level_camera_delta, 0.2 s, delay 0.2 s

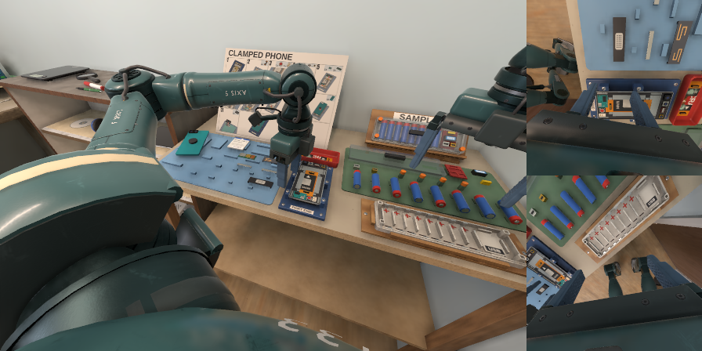R 309 209 244, 0 100 0, 67 0 -74, 110. L 62 319 384, 0 100 0, 54 0 84, 58. Base. Head 48 40. Camera 384, 0 64 77, 100 0 0

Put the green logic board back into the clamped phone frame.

R500500500 L474499538501535500500 B500500500
